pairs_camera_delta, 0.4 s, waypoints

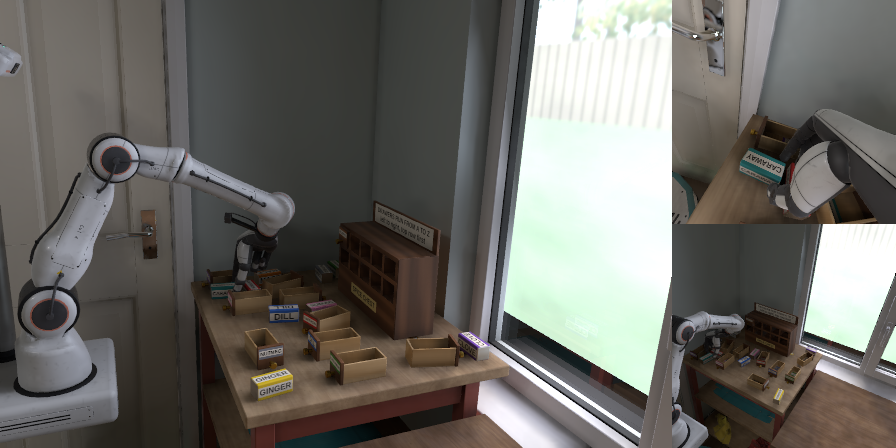R -285 168 1572, -30 94 16, -26 -24 93, 25, tips 21 34 177, 22 99 178, 9 62 106, -14 57 94, -30 55 85. Base. Camera 600, 3 -97 -25

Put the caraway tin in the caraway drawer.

position x=+0 y=+0 z=+0 rotation rx=+0.1 ry=-0.1 rz=+0.1 grip=-10 thumb thumb_x=+0 thumb_y=+7 thumb_z=+0 index index_x=+0 index_y=-8 index_z=+0 middle middle_x=+0 middle_y=+0 middle_z=-1 ring ring_x=-1 ring_y=+0 ring_z=+0 little little_x=+0 little_y=+0 little_z=+0
